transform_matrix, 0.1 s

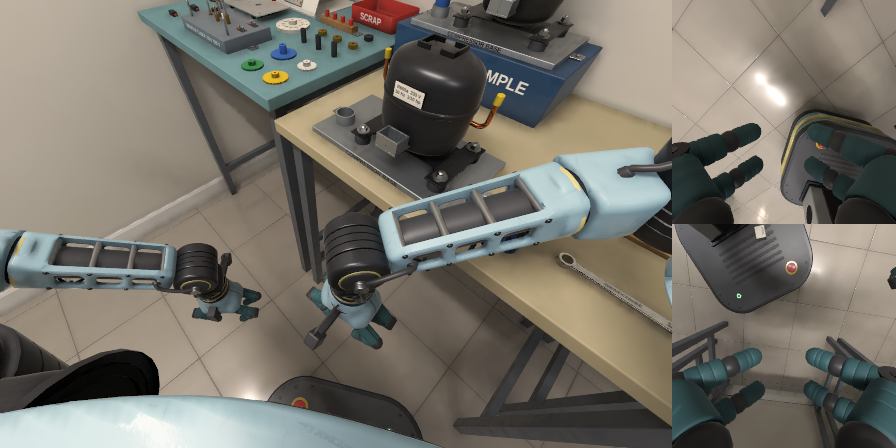R 275 29 655, 0 -1 -100, 42 91 -1, 37, tips 18 -27 111, 19 26 111, -19 27 111, -19 -26 111. L 277 298 496, 0 1 -100, 24 -97 -1, 39, tips 19 28 112, 19 -28 112, -19 -28 112, -19 28 112. Base. Camera 124 18 1132, 58 13 -81, 22 -97 0
right matrix: -0.908 0.418 0.001 0.275 0.418 0.908 -0.011 0.029 -0.006 -0.010 -1.000 0.655; gripper: 0.037; thumb: 0.018 -0.027 0.111; index: 0.019 0.026 0.111; middle: -0.019 0.027 0.111; ring: -0.019 -0.026 0.111
left matrix: 0.971 0.240 -0.003 0.277 0.240 -0.971 0.014 0.298 0.001 -0.014 -1.000 0.496; gripper: 0.039; thumb: 0.019 0.028 0.112; index: 0.019 -0.028 0.112; middle: -0.019 -0.028 0.112; ring: -0.019 0.028 0.112
base: 0.000 0.000 0.000

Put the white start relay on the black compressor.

right matrix: -0.908 0.418 0.001 0.275 0.418 0.908 -0.012 0.029 -0.006 -0.010 -1.000 0.655; thumb: 0.018 -0.027 0.112; index: 0.019 0.027 0.111; ring: -0.019 -0.027 0.111
left matrix: 0.995 0.103 0.000 0.246 0.103 -0.995 0.004 0.254 0.000 -0.004 -1.000 0.458; ring: -0.019 0.029 0.112
